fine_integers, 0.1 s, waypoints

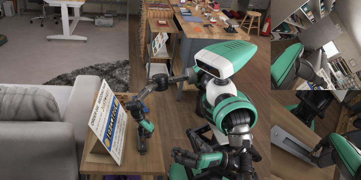R 489 81 59, 19 9 -98, -98 8 -18, 3, tips 17 34 124, 16 59 125, 6 44 68, -10 41 61, -22 40 55. L 401 446 377, 65 -75 11, -76 -65 1, 96, tips 15 12 123, 21 -106 124, 4 -106 125, -13 -107 122, -28 -104 102. Base. Camera 678 1100 1029, -10 -84 -54, -99 9 6
48866,8076,5909,-19997,21559,-949,304,1656,3364,12408,1604,5933,12500,633,4403,6800,-984,4084,6094,-2168,4044,5525,40094,44554,37715,16022,-7214,17807,9600,1505,1198,12309,2110,-10564,12424,398,-10618,12530,-1256,-10691,12154,-2812,-10437,10222,0,0,0

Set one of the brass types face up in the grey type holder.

49003,8146,5184,-20055,21545,-977,34,1718,3774,12301,1647,5589,12395,623,4388,6848,-995,4060,6104,-2141,4044,5520,40088,44541,37688,16058,-7204,17820,9600,1502,1195,12310,2112,-10562,12425,398,-10616,12531,-1257,-10692,12153,-2813,-10436,10223,15,34,-2
